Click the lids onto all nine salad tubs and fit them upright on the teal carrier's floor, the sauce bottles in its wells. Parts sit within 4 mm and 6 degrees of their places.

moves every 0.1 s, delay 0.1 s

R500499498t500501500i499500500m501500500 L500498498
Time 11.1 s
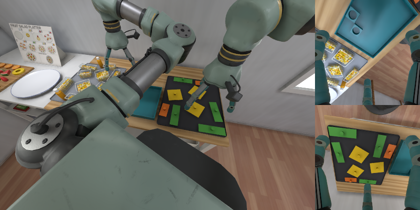C556 R544577308500600500418500557142t500418647i571541647m429541647e599512264 L458582369500600500582500442142t500582647i571459647m429459647e516543335 E534554

R507499496500499500500t500509500i492496500m508496500 L501498492
R519499491500497500500t500512500i490494500m510494500 L502498482
R535499485500494500500t500511500i491494500m509494500 L504499468
R549499479500491500500t500507499i491495499m509495499 L506498454
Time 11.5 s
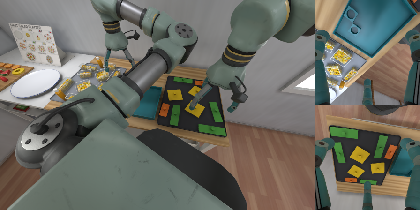C556 R548577306500600500417500556127t500429647i562536647m438536647e601512263 L459582366500600500582500443142t500582647i571459647m429459647e517542333 E534554

R558498475500490500500t500506500i491495500m509495500 L507498446
R562498474500489500500t500505500i491495500m509495500 L507498445
R562499474500489500500t500506500i490494500m510494500 L505499453
R561499475500489500500t500507500i490494500m510494500 L503499465
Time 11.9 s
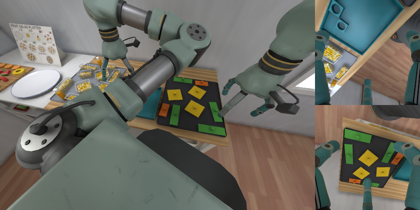C556 R568577299500600500411500545105t500437647i551530647m449530647e613512249 L460582349500600501582500442142t500582647i571459647m429459647e523541327 E534554

R557499476500490500500t500508500i490494500m510494500 L502499479
R552499479500491499500t500508500i490494500m510494500 L500499489
R541499483500493499500t500508500i490494500m510494500
R530499487500495499500t500508500i490494500m510494500
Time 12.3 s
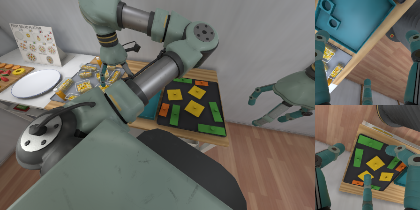C556 R589577290499600500406499533076t500448647i537521647m463521647e624515229 L461582342500600500582500442142t500582647i571459647m429459647e526539324 E534554

R517499492500497499500t500509500i489494500m511494500
Rt500512500i489494500m511494500
Rt500512500i495497500m505497500
Rt500512500i496497500m504497500 L499499500
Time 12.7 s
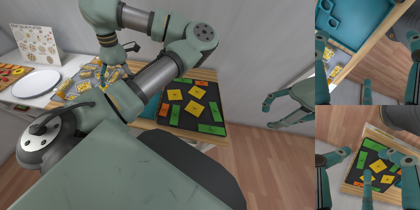C556 R594577288500600500405500530052t500459647i526515647m474515647e626516225 L461582342500600500582500442142t500582647i571459647m429459647e526539324 E534554

Rt500509500i499499500m501499500
Rt500509497i486492495m514492495
R499498499t500504500i499500500m501500500
Rt500508498i491495497m509495497
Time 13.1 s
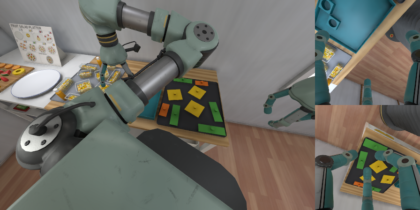C556 R594577288500600500405500531032t500472645i519511645m481511645e626516225 L461582342500600500582500443142t500582647i571459647m429459647e526539324 E534554

Rt500501501i505503502m495503502 L498498499
Rt500499501
hold
L498499499
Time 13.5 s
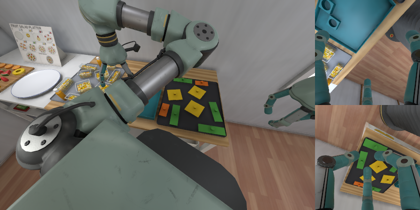C556 R594577288500600500405500531036t500473646i522513647m478513647e626515225 L461581342500600500582500442142t500582647i571459647m429459647e526539324 E534554

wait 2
L499499499 B500500501
B500500506
B500499514
B501498524
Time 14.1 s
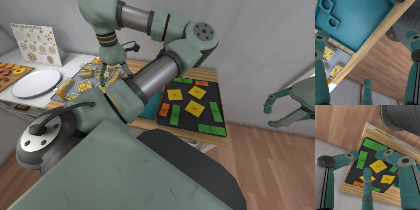C556 R594577288500600500405500531037t500473647i523513647m477513647e626515226 L461581342500600500582500442142t500582647i571459647m429459647e525539324 E534554

B501497534
B502496543
B502495551
B502495559
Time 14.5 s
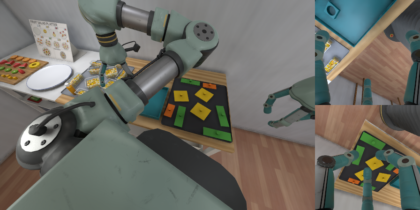C556 R594577288500600500405500531037t500473647i523513647m477513647e626515225 L461581342500600500582500442142t500582647i571459647m429459647e526539324 E534554

B502495566
B503494572
B503493576
B503493580
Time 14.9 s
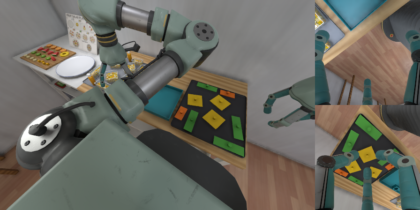C556 R594577288500600500405500531037t500473647i523513647m477513647e626515229 L461581342500600500582500442142t500582647i571459647m429459647e524539324 E534554

B503493582
B503493583
B503493583
B503493582
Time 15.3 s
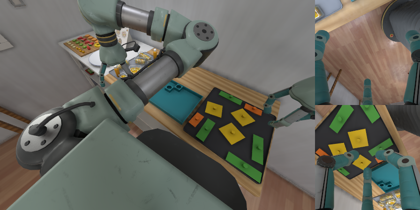C556 R594577288500600500405500531037t500473647i523513647m477513647e626515225 L461581341500600500582500442142t500582647i571459647m429459647e526539324 E534554

B503493579
B503494575
B502494570
B502495564
